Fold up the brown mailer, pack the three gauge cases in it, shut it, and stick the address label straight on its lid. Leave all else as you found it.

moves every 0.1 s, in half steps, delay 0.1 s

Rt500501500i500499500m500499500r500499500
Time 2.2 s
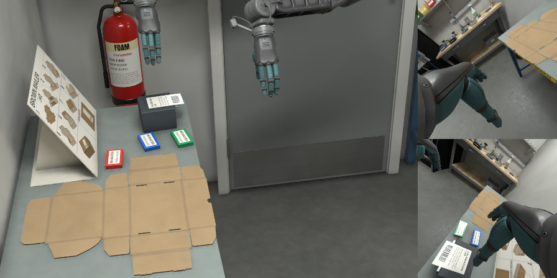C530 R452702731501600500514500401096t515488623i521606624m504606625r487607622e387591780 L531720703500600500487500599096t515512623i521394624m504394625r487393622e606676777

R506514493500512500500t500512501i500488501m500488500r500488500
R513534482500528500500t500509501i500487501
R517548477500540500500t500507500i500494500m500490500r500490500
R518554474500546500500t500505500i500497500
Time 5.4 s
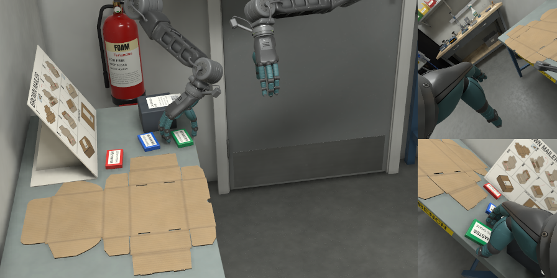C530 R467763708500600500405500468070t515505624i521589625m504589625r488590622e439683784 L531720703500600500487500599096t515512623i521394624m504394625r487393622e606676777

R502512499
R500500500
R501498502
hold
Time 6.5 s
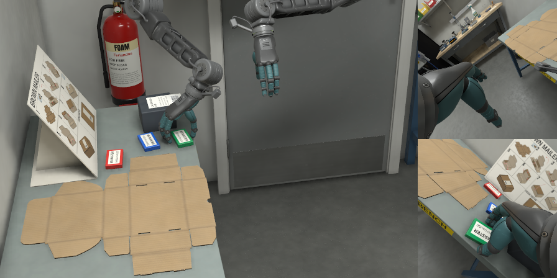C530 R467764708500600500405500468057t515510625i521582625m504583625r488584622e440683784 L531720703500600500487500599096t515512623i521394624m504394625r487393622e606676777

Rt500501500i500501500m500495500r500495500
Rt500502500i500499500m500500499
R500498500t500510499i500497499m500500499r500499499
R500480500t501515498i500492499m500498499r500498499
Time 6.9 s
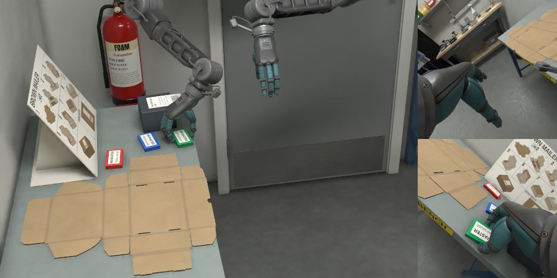C530 R467764708500600500405500468048t515513625i521577625m504576626r487575622e440683784 L531720703500600500487500599096t515512623i521394624m504394625r487393622e606676777

R496460500
R474456499t500516498i500490499m500494499r500499500
R450462498
R424478497500498500500
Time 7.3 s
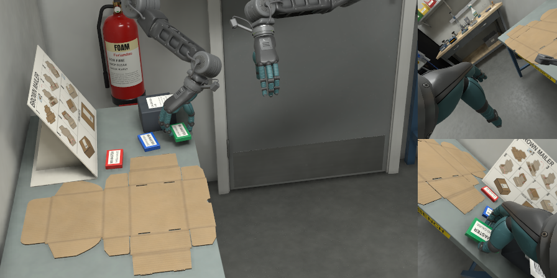C530 R465757708500600500405500468046t516515625i521576625m504576625r487576622e436682786 L531720703500600500487500599096t515512623i521394624m504394625r487393622e606676777

R409494496500496500500r500498500e438474513
R413506496e446474510
R430512496
R461524500500498500500
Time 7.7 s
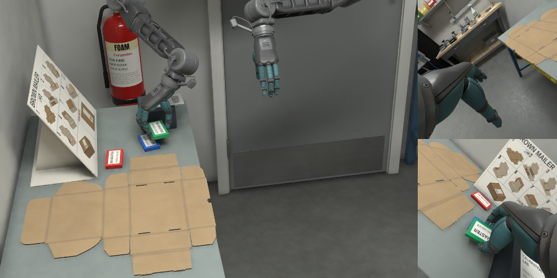C530 R447755707500600500406500466045t515515625i521575626m504575625r487576622e424677788 L531721703500600500487500599096t515512623i521394624m504394625r487393622e606676777

R485532501
R500524500
hold
hold
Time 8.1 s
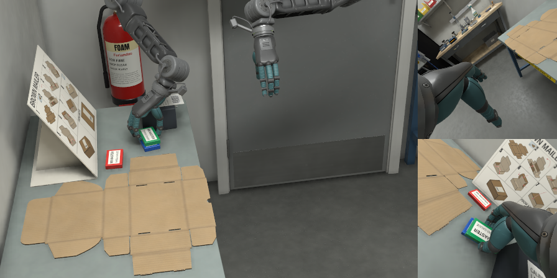C530 R442760707500600500406500465045t515515625i521575626m504575625r487576622e423677789 L531721703500600500487500599096t515512623i521394624m504394625r487393622e606676777

hold
Rt500512498i499493499m500497499
Rt500504500i500498500m500499500r500499500
Rt500499500i500501500m500501500r500501500
Rt500497500i500503500m500503500r500504500
R500500500t500495500i500505500m500505500r500506500
Rt500490500i500512500m500511500r500511500
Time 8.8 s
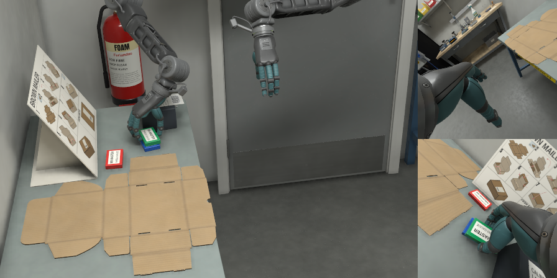C530 R442760707500600500406500465049t515513625i521577626m504577625r487577622e424677789 L531720703500600500487500599096t515512623i521394624m504394625r487393622e606676777

Rt500494500i500509500m500509500
hold
Rt500501500
R500496500
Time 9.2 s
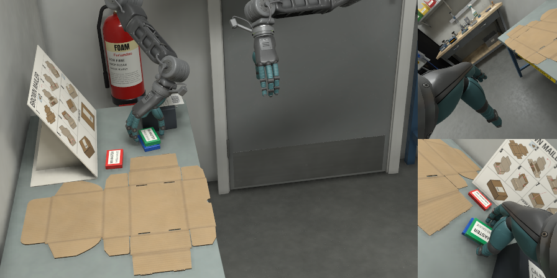C530 R442760707500600500406500465067t515505625i521587626m504587625r487588622e424677789 L531720703500600500487500599096t515512623i521394624m504394625r487393622e606676777

R499490498
R495476498500502500500
R490462491500504500500
R472458472500510500500
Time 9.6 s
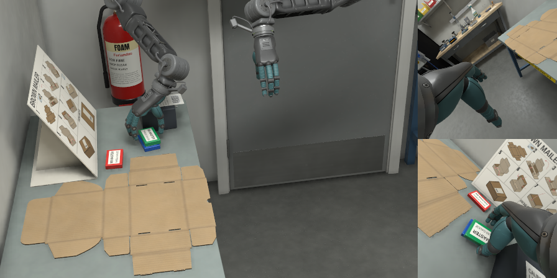C530 R441758706500600500406500466066t515506625i521587626m504588625r487588622e423676789 L531720703500600500487500599096t515512623i521394624m504394625r487393622e606676777

R454462451500516500500
R437470436500520500500
R429480426500524500500e508490441
R426484423500526500500e514486430
